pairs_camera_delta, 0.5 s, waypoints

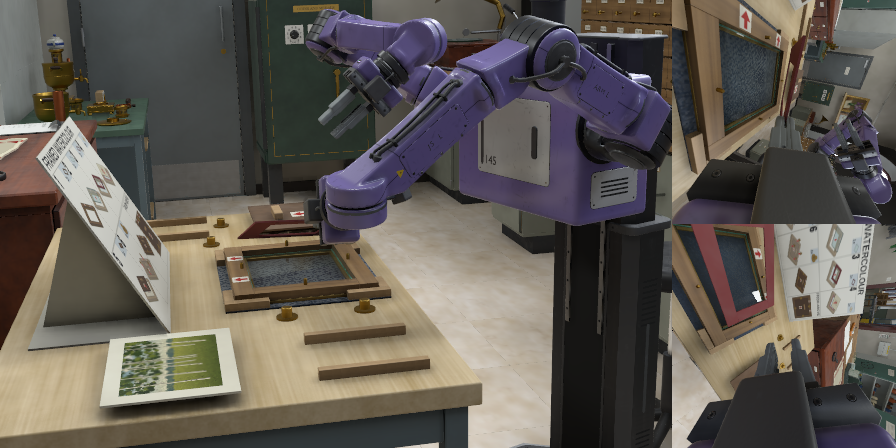R -7 -172 1580, -73 68 3, -66 -69 -30, 22. L -20 -7 1401, -22 13 97, -7 -99 11, 2. Camera 463, -4 -97 -25

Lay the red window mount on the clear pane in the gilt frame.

R: position x=+1 y=+0 z=+0 rotation rx=+0.1 ry=+0.1 rz=+0.0 | L: position x=-5 y=+6 z=+10 rotation rx=+0.5 ry=+3.3 rz=+1.2 grip=-2
